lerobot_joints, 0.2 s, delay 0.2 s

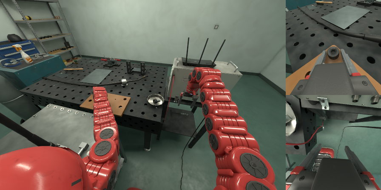R joints 19 34 -13 2 6 -36 9, 719 -157 107, 0 0 -100, 0 -100 0, 80. L joints 3 26 18 3 -10 -13 23, 748 647 46, 50 65 -57, 79 -61 0, 48. Torso joints 606. Camera 169 24 631, 73 19 -66, 25 -97 0
{"right_j1.pos": 18.7, "right_j2.pos": 34.4, "right_j3.pos": -12.9, "right_j4.pos": 1.9, "right_j5.pos": 6.2, "right_j6.pos": -36.5, "right_j7.pos": 8.7, "right_grip.pos": 100, "left_j1.pos": 3.4, "left_j2.pos": 25.5, "left_j3.pos": 18.3, "left_j4.pos": 3.0, "left_j5.pos": -10.2, "left_j6.pos": -12.6, "left_j7.pos": 22.5, "left_grip.pos": 60, "t1.pos": 606.1}

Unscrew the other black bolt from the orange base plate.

{"right_j1.pos": 18.8, "right_j2.pos": 34.4, "right_j3.pos": -13.0, "right_j4.pos": 1.9, "right_j5.pos": 6.3, "right_j6.pos": -36.4, "right_j7.pos": 8.7, "right_grip.pos": 100, "left_j1.pos": 19.5, "left_j2.pos": 22.2, "left_j3.pos": 14.9, "left_j4.pos": 8.2, "left_j5.pos": 28.7, "left_j6.pos": -16.3, "left_j7.pos": -20.1, "left_grip.pos": 60, "t1.pos": 606.5}
